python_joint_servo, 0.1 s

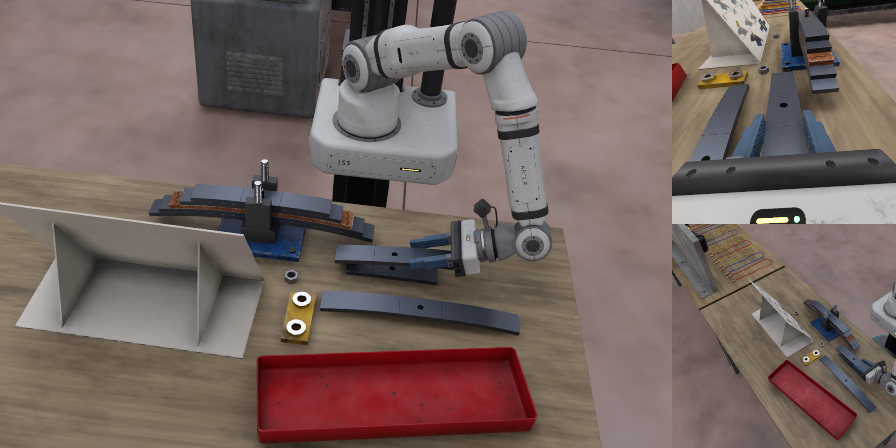R joints -38 52 100 -47 89 -21, 488 128 60, -1 -94 -33, -100 1 -1, 45. Torso joints 480. Base. Camera 1531 17 1059, -74 -4 -67, -10 99 6
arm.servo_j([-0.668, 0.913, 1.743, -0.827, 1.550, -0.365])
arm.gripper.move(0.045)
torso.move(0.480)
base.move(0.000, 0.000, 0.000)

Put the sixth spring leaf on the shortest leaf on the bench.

arm.servo_j([-0.669, 0.974, 1.723, -0.831, 1.533, -0.334])
arm.gripper.move(0.035)
